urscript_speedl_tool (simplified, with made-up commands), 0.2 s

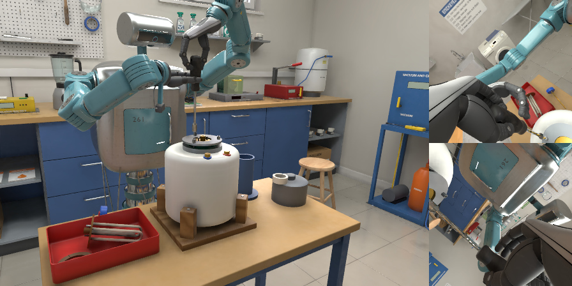R -63 50 925, 86 3 52, -52 0 86, 39, tips 15 19 124, 21 73 126, 4 73 125. L -56 10 929, 1 100 1, 86 -1 52, 23, tips 15 -29 124, 21 -67 125, 4 -67 125. Base. Camera 1243, 1 26 97, 100 -3 0

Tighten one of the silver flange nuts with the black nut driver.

right: speedl(in_tool([0.001, -0.004, -0.038, 0.00, 0.00, 0.00]), a=5)
right: rq_move(142)
right: set_thumb([0.000, -0.021, -0.001])
right: set_index([0.000, 0.018, -0.001])
right: set_middle([0.000, 0.019, -0.001])
left: speedl(in_tool([0.000, 0.000, 0.000, 0.00, 0.00, 0.00]), a=5)
left: rq_move(235)
left: set_thumb([0.000, 0.000, 0.000])
left: set_index([0.000, 0.000, 0.000])
left: set_middle([0.000, 0.000, 0.000])
set_base([0.000, 0.000, 0.00])
